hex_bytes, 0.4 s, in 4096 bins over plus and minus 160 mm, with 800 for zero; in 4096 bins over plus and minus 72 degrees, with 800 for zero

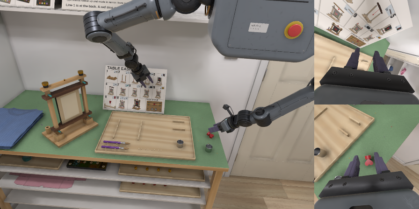R 361 724 945, -50 71 49, 70 0 71, 44. L -30 559 1161, 43 81 41, 81 -54 22, 41. Base. Camera 1593, 3 52 85, 100 -5 0

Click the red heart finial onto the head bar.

7A680086D7EC7FF80087B8008008008008008008F6800800800
